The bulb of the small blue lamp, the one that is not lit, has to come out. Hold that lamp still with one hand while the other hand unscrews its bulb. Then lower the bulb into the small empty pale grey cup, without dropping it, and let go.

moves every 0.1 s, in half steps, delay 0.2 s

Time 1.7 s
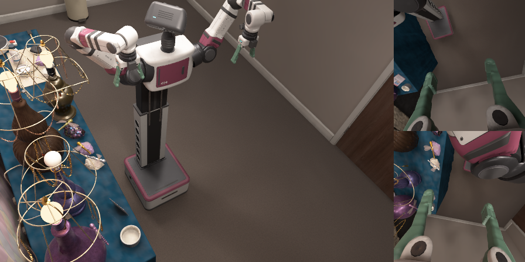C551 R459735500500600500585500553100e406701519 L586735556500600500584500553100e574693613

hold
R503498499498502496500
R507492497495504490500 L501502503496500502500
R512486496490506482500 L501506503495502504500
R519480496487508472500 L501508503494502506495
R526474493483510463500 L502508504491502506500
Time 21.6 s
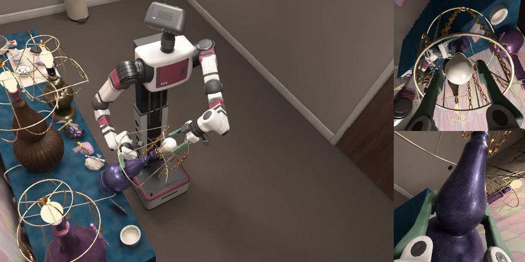C551 R466819438528486405427432489087e414814537 L508772449433573492504493400068e551745512

L503496507421586490500
L503496507421584490500
L501498506421584490500
L501498506423586491500
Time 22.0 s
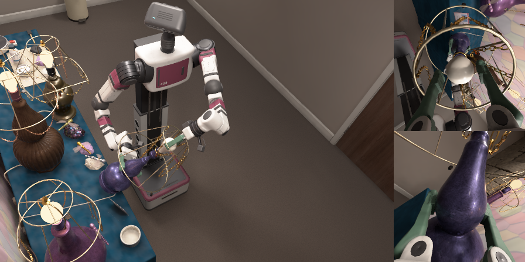C551 R466819438528486405427432489087e414814537 L508772449433573492445443439068e551746512

L503498507423586491500
L503496507421584490500
L503496507421584490500
L497504505421586490500
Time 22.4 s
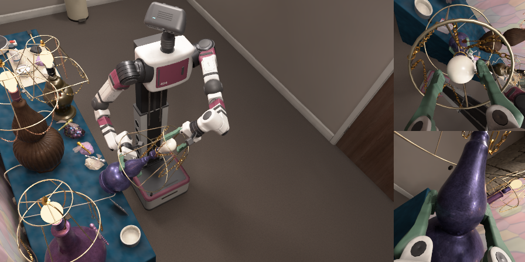C551 R466819438528486405427432489087e414814537 L508772449433573492427436523068e551745512

L488514504421586490484
L485514505442562494500
L492506505475528498500
hold
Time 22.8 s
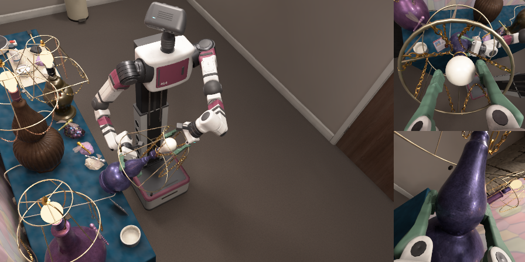C551 R466819438528486405427432489087e414814537 L506774448433573492461475589068e551747511

hold
hold
hold
hold
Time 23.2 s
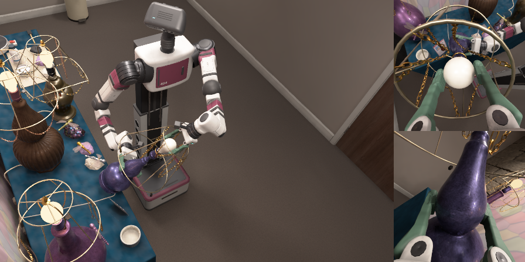C551 R466819438528486405427432489087e414814537 L505775448432573492467479592058e550746511

L503496507498498499492
hold
L504498505
hold
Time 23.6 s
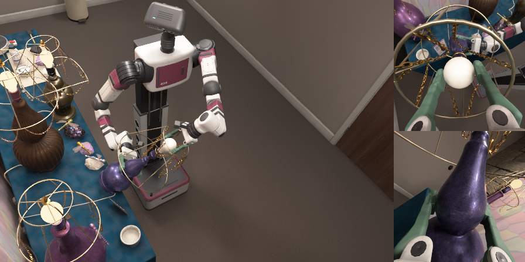C551 R466819438528486405427432489087e414814537 L505775449433573492467480592057e550748511

hold
hold
L502496504504494500500
L502496504533464505500
L504496505561432509500
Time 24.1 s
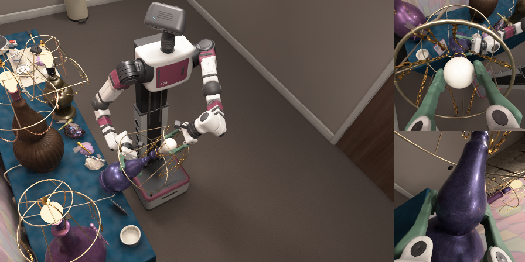C551 R466819438528486405427432489087e414814537 L506775449433573492467480592057e550748511

L503496507574418510500
L503496507576414511500
L503496507576414511500
L504498505579414510500
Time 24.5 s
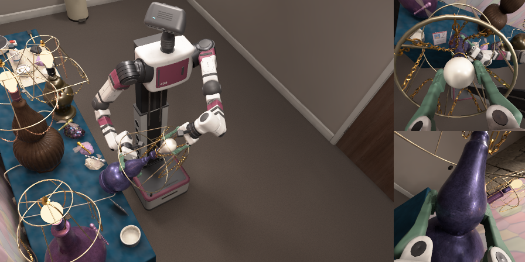C551 R466819438527487405427432489087e414814537 L505775448432573492436447555057e550747511

L504496505579416510500
L503496507576416511500
L503496507576414511500
L503496507576414511500
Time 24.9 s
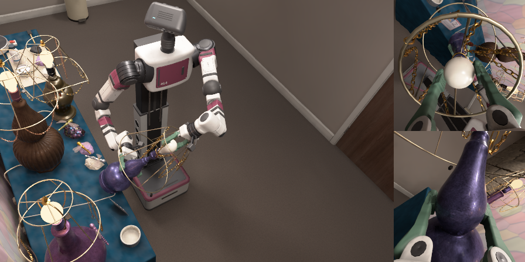C551 R466819438527487405428432489087e414814537 L506775448433573492431434469057e550746511

L504496505576414511500
L504496505576416511500
L504496505578414512500
L504496505578414512500
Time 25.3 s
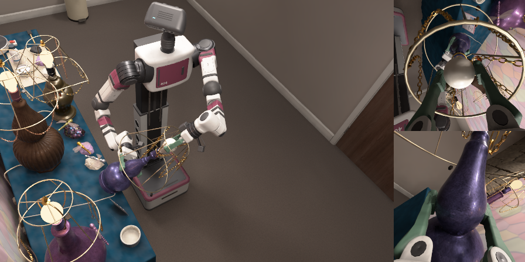C551 R466819438528486405428431489087e414814537 L506775449433574492478470407057e550748511

L504498505576414511500
L504498505577414509500
L504498505577414509500
L504496505573420509511
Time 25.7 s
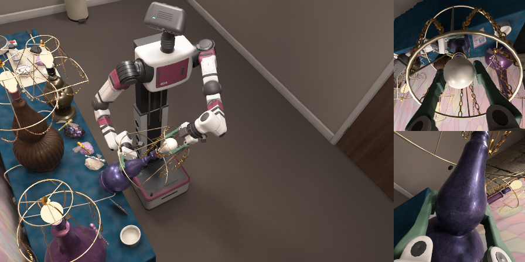C551 R466819438528486405428432489087e414814537 L506775448432573492541528413057e550748511

L503498507544452505500
L503498507513484501500
hold
L503496507
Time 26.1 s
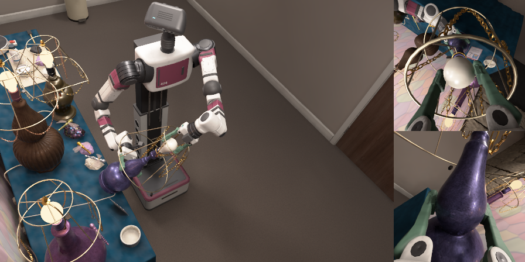C551 R466819438528486405428432489087e414814537 L506774448432573492571563469057e550747511

hold
L503494507494506498500
L512486508467536495500
L518480509436568492500
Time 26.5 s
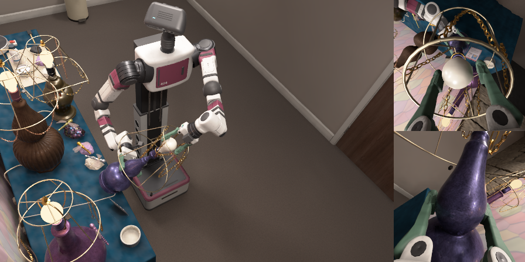C551 R466819438528486405427432489087e414814537 L506774448432573492572563470068e551748511

L516484508423582491500
L509494508421586490500
L503496507421586490500
L500498504421586490500
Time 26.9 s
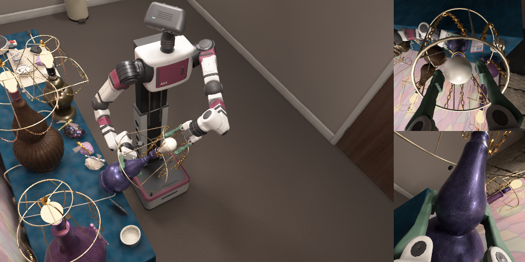C551 R466819438528486405427432489087e414814537 L508772449432573491550537422068e552746512

L501498506421584490500
L501496506421584490500
L503496507421584490500
L503496507421586490500
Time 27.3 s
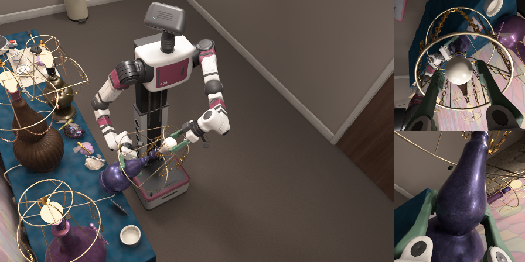C551 R465819438528486405427432489087e414814537 L508772449432573492489479403068e552746512

L503498507421586490500
L503498507421584490500
L503498507421584490500
L503496507421586490500
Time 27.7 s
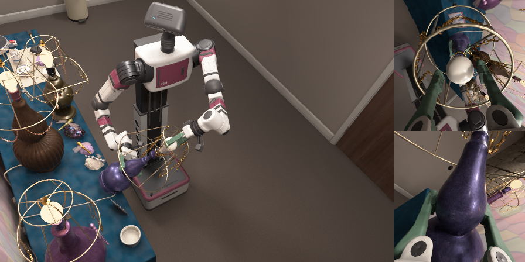C551 R466819438528486405427432489087e414814537 L508772449432573492436436456068e552745512

L503498507421586490500
L501500506421584490500
L492508505421586490500
L485516505427580491484
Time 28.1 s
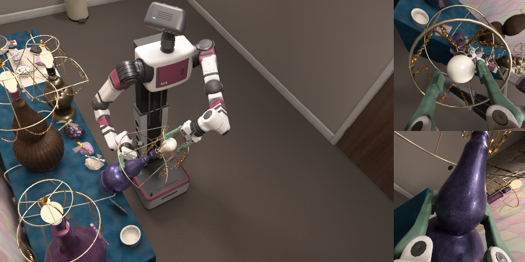C551 R466819438528486405427432489087e414814537 L509772449433573492431441542068e552746512

L488510504454548494500
L497502505485516497500
hold
hold
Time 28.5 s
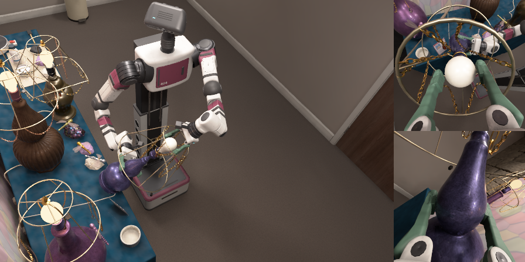C551 R466819438528486405427432489087e414814537 L506774448433573491466479592067e551748511

hold
L503496507504494500500
L501496506533464505492
L501498506563430510500
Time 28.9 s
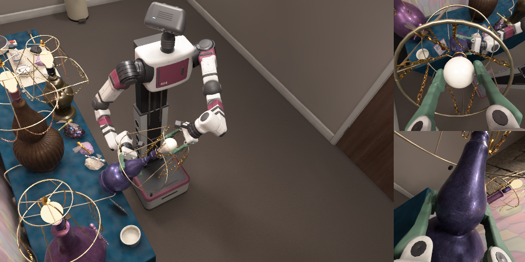C551 R466819438528486405427432489087e414814537 L506775448433573492467480592058e550747511

L503496507574416510500
L505496508576416511500
L504496505576416511500
L504496505578414512500
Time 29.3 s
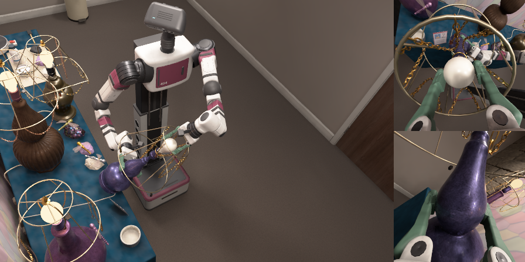C551 R466819438527487405427432489087e414814537 L506774448433573492435447555058e550747511

L503496507579414510500
L503496507578414512500
L503496507576414511500
L504496505576416511500
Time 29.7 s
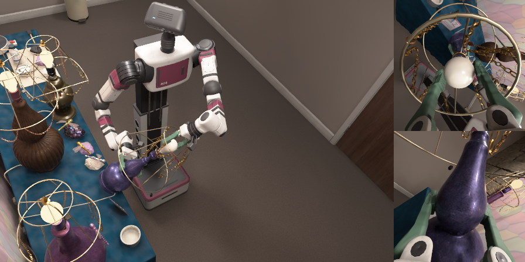C551 R466819438527487405428432489087e414814537 L506774448433574492431434470057e550747511

L504498505578416512500
L504496505576414511500
L502496504577414509500
L502496504577414509500
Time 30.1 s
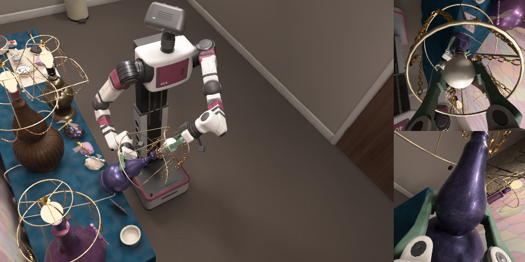C551 R466819438528487405428431489087e414814537 L506774449432573492478470407057e550747511

L503498507577414509500
L503498507576414511500
L503498507576416511500
L503496507572422511500
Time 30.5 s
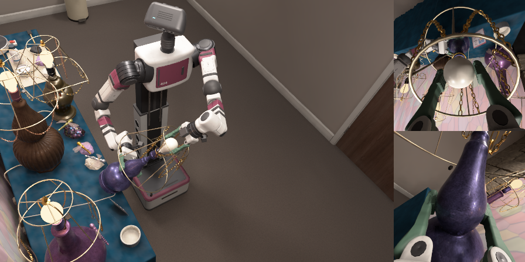C551 R466819438528486405427432489087e414814537 L506774448433574492542528414057e550747511

L506492506546450506500
L510490507
hold
hold
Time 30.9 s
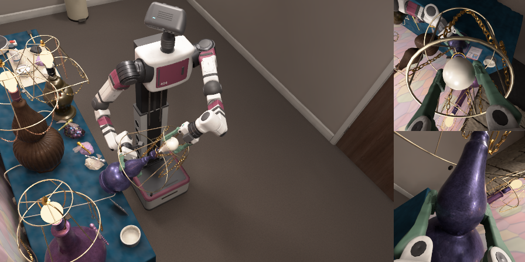C551 R466819438528486405427432489087e414814537 L507774448432573492572562469056e551746511

L503496507
hold
L503496507
L507494507
L512488508
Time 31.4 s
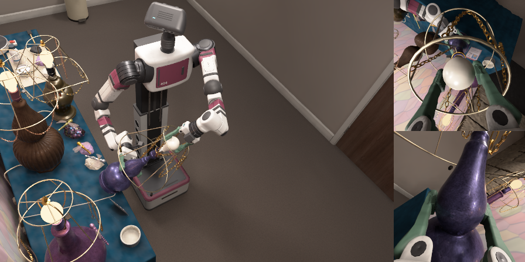C551 R466819438528486405427432489087e414814537 L507773449432573492572563470056e551746511

L518480509
L525472509
L534464510
L543458511
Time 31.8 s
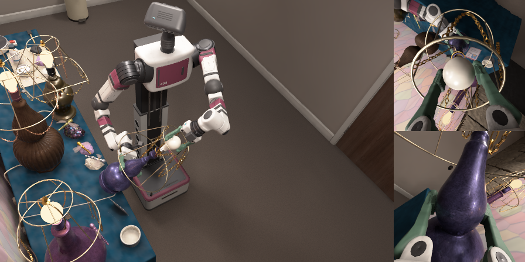C551 R466819438528486405427433489087e414814537 L509771449433573492572562470056e552745512

L553452513498498503500
L562450511496496509500
L571462508494494517500
L581478504493492526500
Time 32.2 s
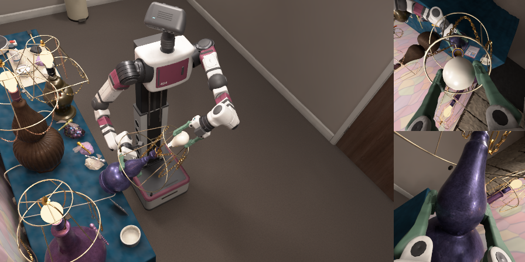C551 R465819438528486405427433489087e414814537 L518762450432573491571563470056e556737513

L587500501492490535500
L588516500490488541500
R499492502500502500500 L583532501491484544500
R493490500499504497500 L579546503491480544500
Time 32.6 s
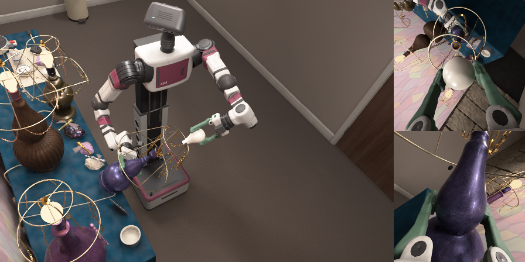C551 R465819439528486405427432489087e414814537 L535758449420558483560574470056e568741515

R485486497496508495500 L571556505492480542500
R479484496494510494500 L562562507494480539500
R471484493495514492500 L554570509493476536500
R462484489497518491500 L548574510494474534500
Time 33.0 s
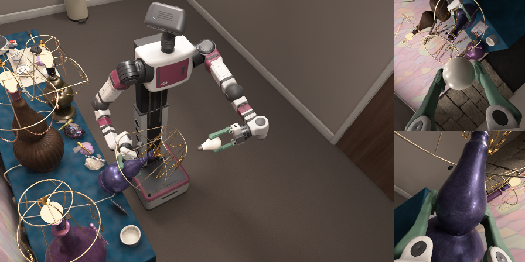C551 R464818437524484404425434492087e414814537 L553768448409527468536589472056e579759520

R459486490498518489500 L545576512495474533500
R459486490496518488500 L541578514497474531500
R457486489495520490500 L537580517497472531500
R455486488495520490500 L534580517498470529500
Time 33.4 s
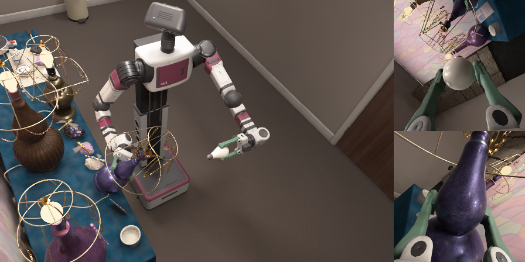C551 R456816435511481403419441503087e415815536 L564784449413502451517595474056e581778528

R458486487496520488500 L529572518498472525500
R461488487495520490500 L522564517499474521500
R462488485495520490500 L518552516501478517500
R461490482498520489500 L515540514500484514500
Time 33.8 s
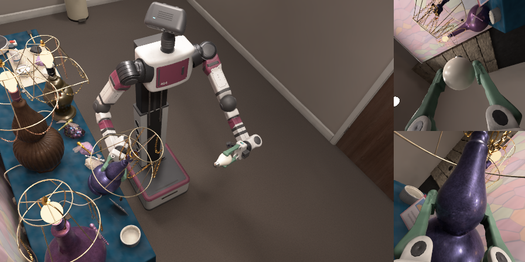C551 R446815431494477403415450517087e416815533 L571802452427483434501597474056e578792535

R464490482497520491500 L508526510499488509500
R464490482495520490500 L506514506500492504500
R464490482495520490500 L506506506
R467490481497520491500
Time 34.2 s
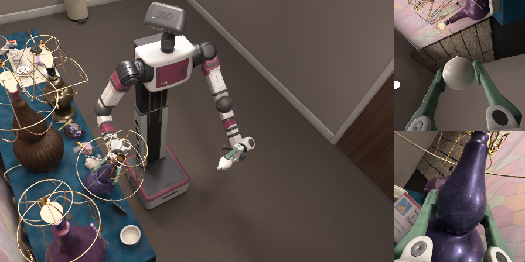C551 R437814427477476406415458532087e419817529 L574812454439476424494596474056e575799539

R467492481497520491500 L501498506
R467492481494518491500
R466492483494518491500
R464492482497520491500
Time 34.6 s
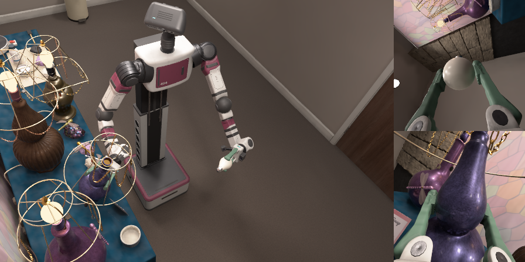C551 R428814421460476412418468547087e422818522 L574813454441475423494596474056e574799539

R464492482497520491500 L501496506499500502500
R466490483495520492500
R465492484495520492500
R466492486497520491500 L503498507
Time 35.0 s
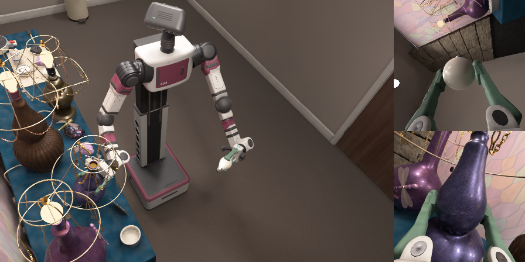C551 R420814417445476420423477560087e424817514 L574813454441475423494596474056e574799539

R465492487495520490500
R465490487494520491500
R466492490494520491500
R466496494494518491500
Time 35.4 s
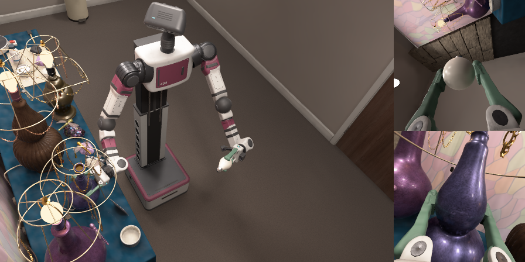C551 R412815412431478431433485572087e428816505 L574813454441475423493596474056e574799539

R465500499493518493500
R463504502494518494500
R468508505494514494500
R472512510496512495500
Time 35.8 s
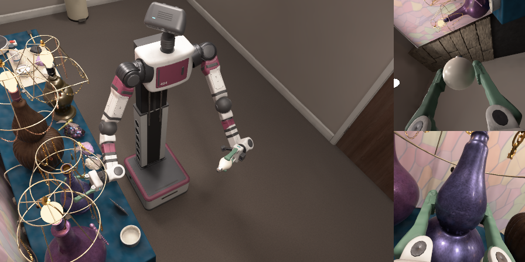C551 R403816410420479444444494582087e431813497 L574813454441475423494596474056e574799539

R477512514497508498500
R482510512498506499500
R487506513
R491502511500502500500
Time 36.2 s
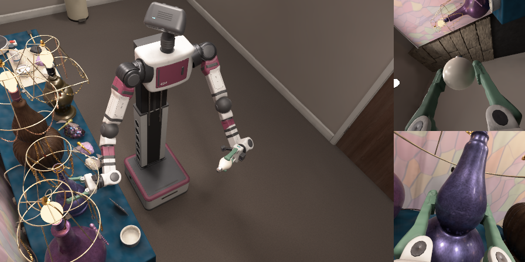C551 R396821411414480452451499587087e433812493 L574813454441475423494596474056e574799539

R495500508500502500500
R497498508
R497500505503502499500
hold
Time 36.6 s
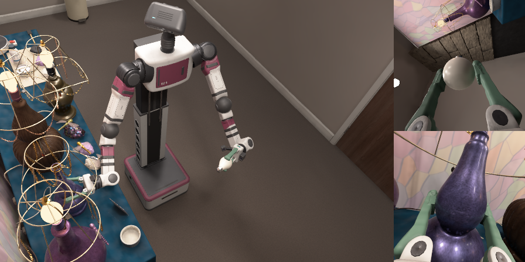C551 R394823412414480454453500588087e434811493 L575813454441475423493596474056e574799539

hold
hold
hold
L496498502
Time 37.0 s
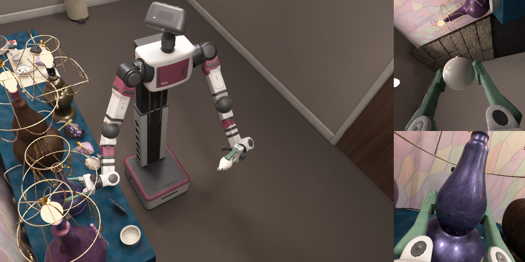C551 R394823412413480454453500588087e434811492 L575813455441475423493596474056e574799539

L494498498
hold
hold
hold
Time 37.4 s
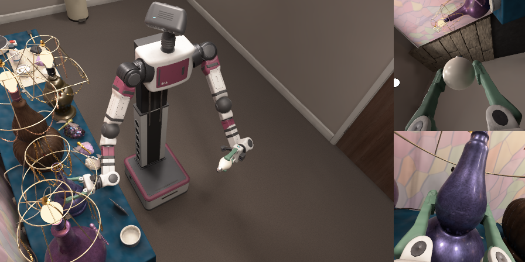C551 R394823412413480454453500588087e434811493 L574813454441475423493596473056e574799538

R498492503500500500500
hold
hold
R500494504
